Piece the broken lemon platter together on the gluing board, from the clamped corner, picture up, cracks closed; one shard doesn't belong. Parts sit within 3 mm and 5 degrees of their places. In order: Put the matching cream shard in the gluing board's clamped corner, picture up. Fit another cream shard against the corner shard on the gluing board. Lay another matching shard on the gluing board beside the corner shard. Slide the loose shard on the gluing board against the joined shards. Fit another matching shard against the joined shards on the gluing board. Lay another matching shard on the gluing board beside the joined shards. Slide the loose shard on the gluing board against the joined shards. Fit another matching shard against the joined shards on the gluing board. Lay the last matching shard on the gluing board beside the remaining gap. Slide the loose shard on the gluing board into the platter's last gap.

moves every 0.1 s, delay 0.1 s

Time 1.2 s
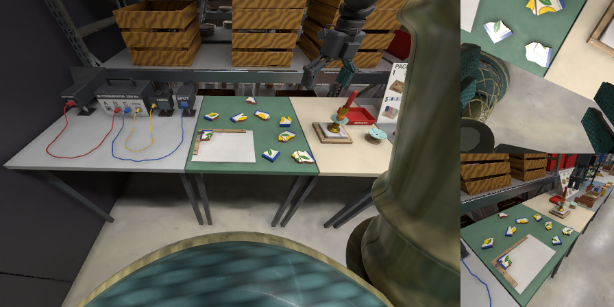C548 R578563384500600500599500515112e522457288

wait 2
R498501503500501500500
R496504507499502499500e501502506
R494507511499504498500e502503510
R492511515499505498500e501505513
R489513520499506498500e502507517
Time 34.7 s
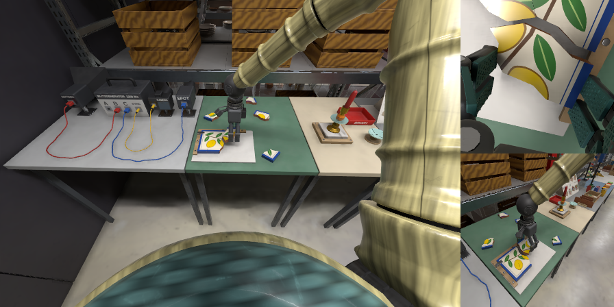C548 R506630403500600500502500600086e573492343

R501503502502500499500
R500508502
R500512501
R499512501
R497508501
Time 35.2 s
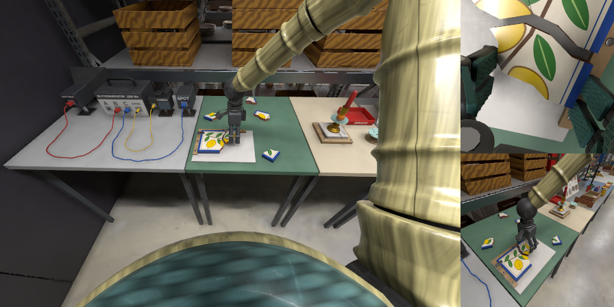C548 R506634404501600501502499600086e570493344

R495504502
R493501504
R495500503
hold
hold
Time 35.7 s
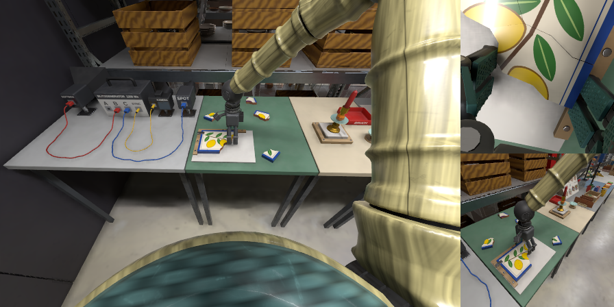C548 R504636405501600501502499600086e568495346

R500499502501500500512
hold
R500500500500501500500
hold
R501494500
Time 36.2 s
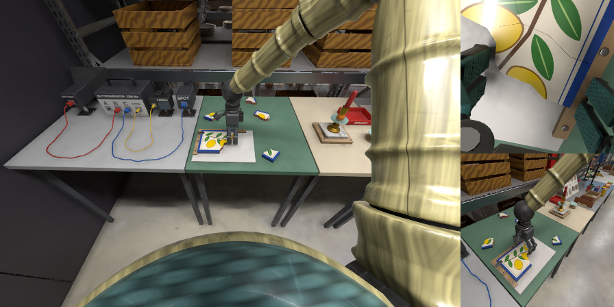C548 R504636405501600501502499600098e568495346

R501485500
R498478505500502500500
R491475515500505500500
R481481529500510500500e487505506
R472491543500514500500e475517516
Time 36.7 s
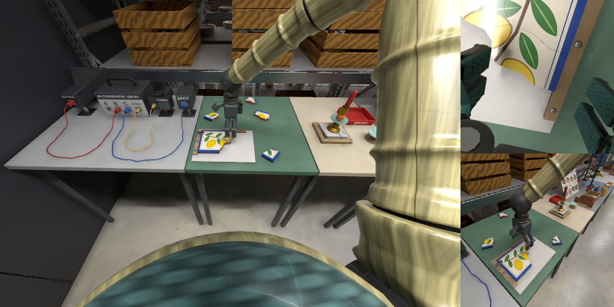C547 R502626410501600501508499600098e568492344

R467498552500516500492
R466501553500517500500
R466500552500517501500
R467500553501516501500
R471505546501513500500
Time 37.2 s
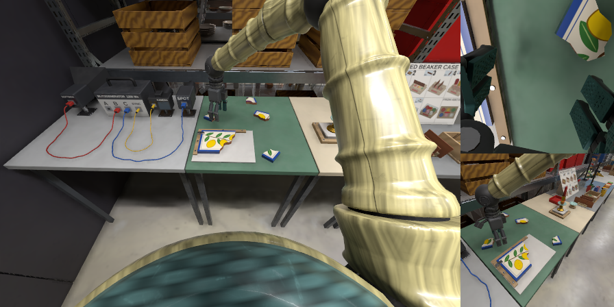C547 R484625438500600499539500592090e550506355

R477511534501509500500
R487511521
R496505509
hold
hold
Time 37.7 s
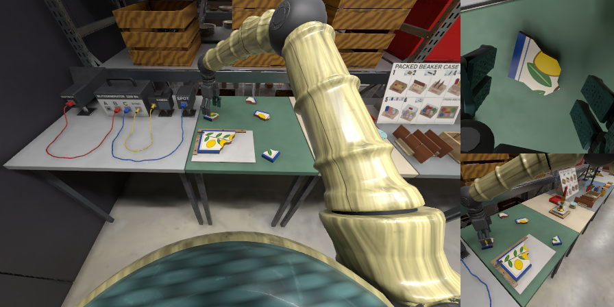C548 R475629451500600500548500587090e537521361

R500500500501501500500
hold
hold
R500513500e502510505
R499526501
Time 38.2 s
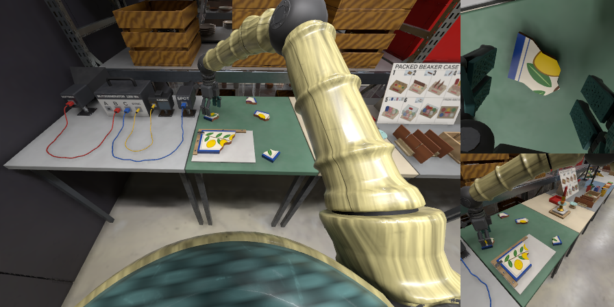C547 R476629452500600501549499587090e537520361

R499526501499500500500
R499515500499500500464
R499505499
hold
hold
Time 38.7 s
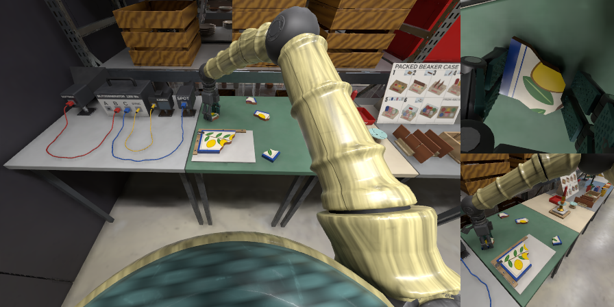C547 R475638452500600500549500587069e536527364

R500499500
R501489500
R502477497
R506469483501498500500
R511470469500495500500
R516480457499491500500
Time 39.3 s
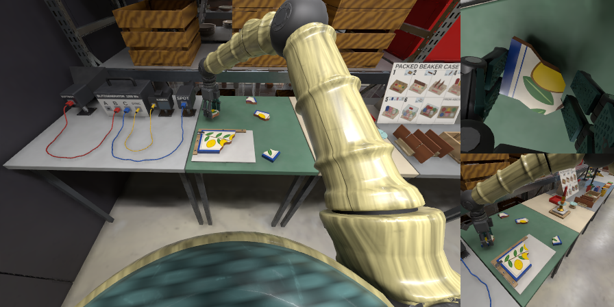C548 R477630448500600501548499588069e539519360

R520493449499489500500
R521499446499488500500e531467481
R520499446499488500500e530471482
R520500445499488500500e528473481
R520500445499488500500e525475480
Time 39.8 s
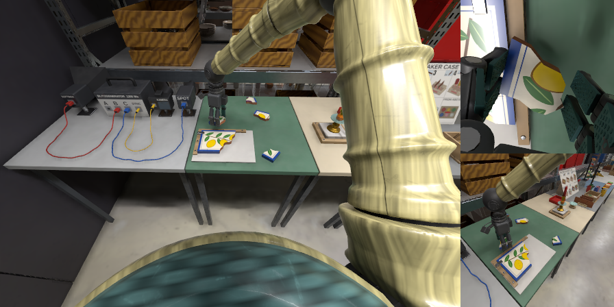C548 R487625422500600501529499596069e554498349

R521500445499488500500e524477479
R521499446499488499500e523478479
R520500448499489499500
R518503451499491500500
R514508463499495500500
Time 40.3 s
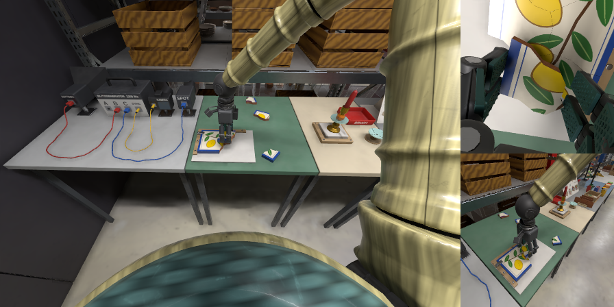C548 R498625392500600501508499600069e566485337

R509512477499498500500
R504510490499499499500
R501504497
hold
hold
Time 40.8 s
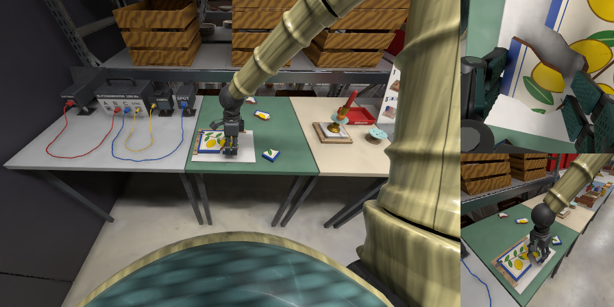C548 R503630381500600500502500600069e568482334

R498510500499499500500
R497520501498498500500
R498517501
R500508500500500500510
R500501500501500500508
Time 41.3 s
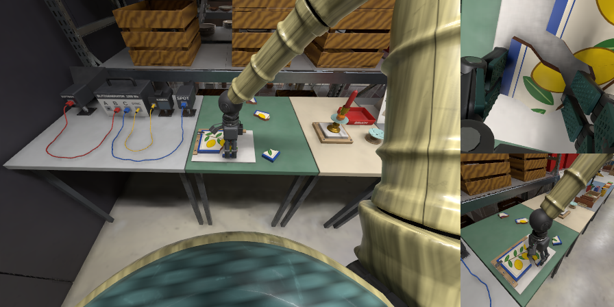C548 R502636381500600498500502600069e566485338

R500501500
hold
R501498499501500500500
R503493497508501500500
R506490494515501500500
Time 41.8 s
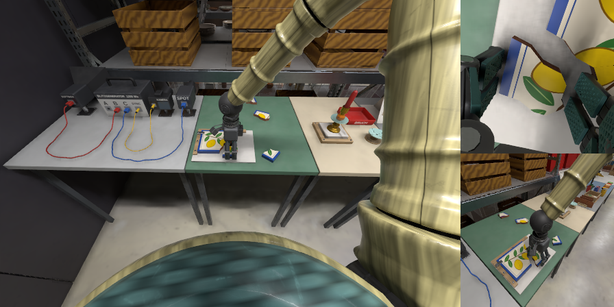C548 R502636381500600499501501600078e565485338

R504492489514501500500
R501497489510500500500e456479473
R501501495505500500500e473490485
R501501499e490497495
R500500499e499500500
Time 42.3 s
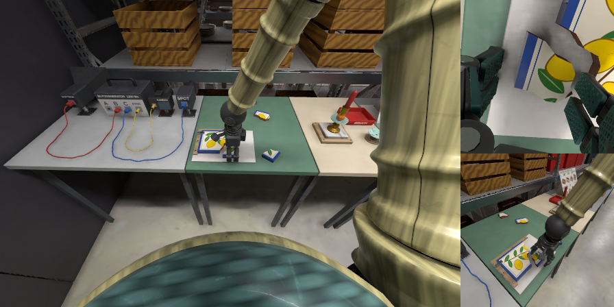C548 R504634377500598520502480598078e545472323

R500500499500500500470e501500501
Re501501501
hold
hold
R499500501499500500500
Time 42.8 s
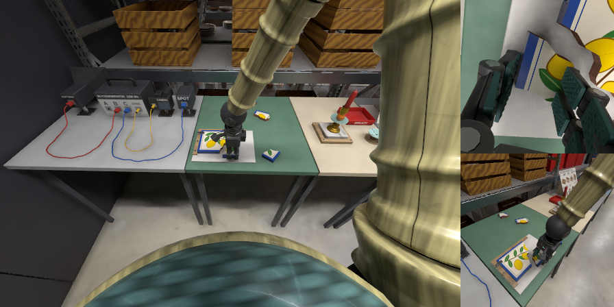C548 R504634377500598520502480598048e545472323

R499502503495500500500
R499504506492500500500
R497503512494500500500
R493503515
R493503510
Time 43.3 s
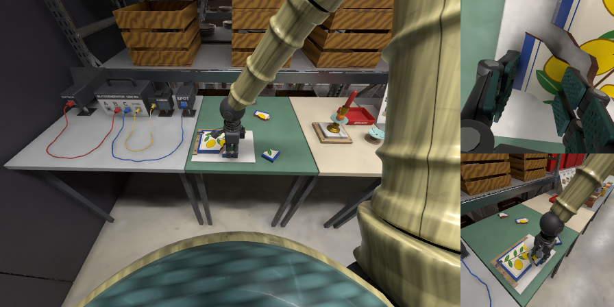C548 R503634380500599512502488599048e555477330

hold
R500503501
hold
hold
R496503504
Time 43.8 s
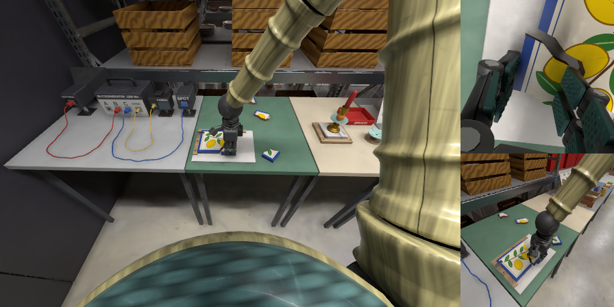C547 R502634382500599512502488599048e556479332

R493503507
R493503507
R496503505499501500500
hold
hold
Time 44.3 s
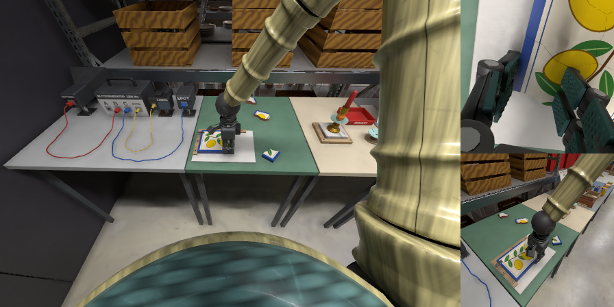C547 R499634385500599512503488599048e555480334

R499503502500500500513
hold
hold
hold
R500499499
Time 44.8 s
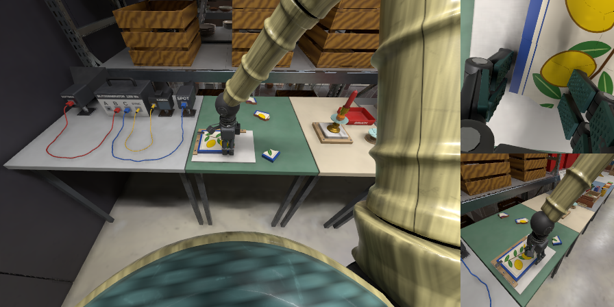C548 R499634385500599512503488599062e555480334

R500491500
R501482501500499500500
R507478509500496500500
R514480520499492500500
R522489534498486500500
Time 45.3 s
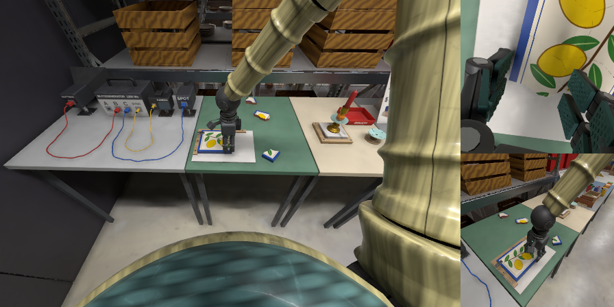C547 R501628387500599512500488599062e561479332

R529497544498480500540
R532501547498477500540e555538522
R532501547498476500540e549539520
R532501547498476499534e539538518
R531501547499476499500e530536516
